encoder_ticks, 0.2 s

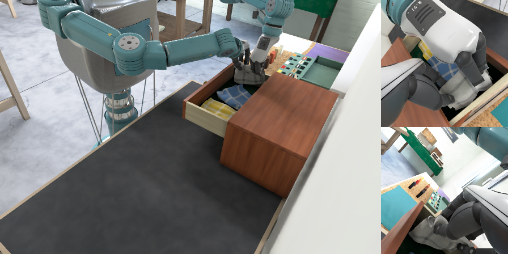R joints 88 -1 -76 59 110 -46 -50, 535 188 201, 8 39 -92, -6 92 38, 3, tips 14 31 125, 19 50 125, 4 48 126. L joints 105 23 -91 55 104 -84 -57, 609 189 204, 3 39 -92, -4 92 39, 0, tips 16 -37 125, 21 -56 125, 4 -49 126. Torso joints 275. Base. Camera 926 -669 687, -43 61 -67, 78 62 6
3045,2033,1178,2720,3300,1524,1476,3,14,31,125,19,50,125,4,48,126,3240,2311,1011,2674,3232,1092,1401,0,16,-37,125,21,-56,125,4,-49,126,275,0,0,2048

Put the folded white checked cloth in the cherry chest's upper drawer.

3028,2050,1178,2738,3298,1530,1467,0,17,51,119,20,37,120,5,41,122,3227,2302,1010,2674,3225,1105,1406,0,17,-54,119,20,-45,121,5,-41,122,275,0,0,2048
